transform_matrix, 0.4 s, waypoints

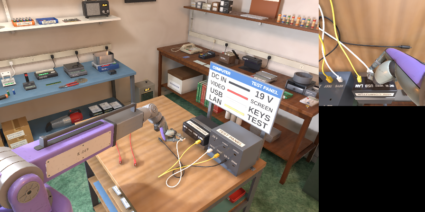R 765 -159 72, 45 -85 -26, 3 31 -95, 0, tips 13 40 122, 16 57 121, 7 33 70, -8 29 64, -17 31 56. Base. Camera -114 -554 825, 74 45 -50, 53 -85 2
matrix: -0.890 0.034 0.454 0.765 -0.423 0.307 -0.852 -0.159 -0.168 -0.951 -0.259 0.072; gripper: 0.000; thumb: 0.013 0.040 0.122; index: 0.016 0.057 0.121; middle: 0.007 0.033 0.070; ring: -0.008 0.029 0.064; little: -0.017 0.031 0.056
base: 0.000 0.000 0.000

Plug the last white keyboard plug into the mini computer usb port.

matrix: -0.936 0.061 0.348 0.785 -0.346 0.031 -0.938 -0.176 -0.068 -0.998 -0.008 0.058; thumb: 0.019 0.067 0.108; index: 0.021 0.033 0.111; ring: -0.008 0.029 0.063; little: -0.017 0.031 0.057
